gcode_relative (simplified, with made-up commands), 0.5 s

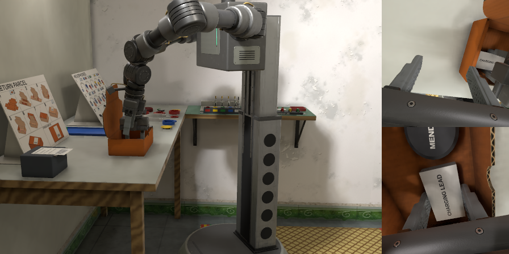R 495 81 19, 0 0 -100, -92 40 0, 47. L 545 217 130, 15 -18 -97, -39 -92 11, 70. Base. Camera 816 1666 459, -32 -92 -22, -94 33 0

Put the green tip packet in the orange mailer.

T1 G91 G1 X-0.1 Y-0.9 Z-0.5 A0.1 B0.2 C-0.1 S62.0
